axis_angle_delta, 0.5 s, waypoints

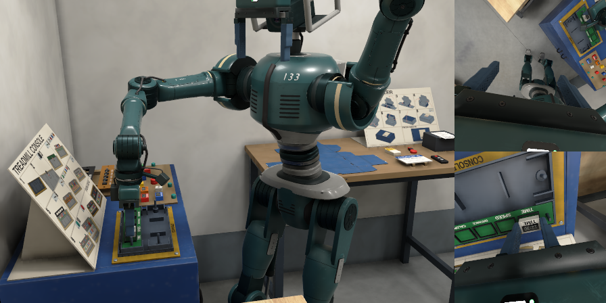R 564 -103 955, 7 0 -100, 58 82 4, 35. L 379 172 1385, 0 0 -100, 0 -100 0, 110. Base. Camera 1129 798 1472, -68 -67 -30, -70 72 -2

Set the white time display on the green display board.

right position: 0.1 -0.1 -0.6; rotation: 0.01 -0.95 0.31 0.3; gripper: 3.1
left position: 0.0 0.0 0.0
base: 0.0 0.0 0.0
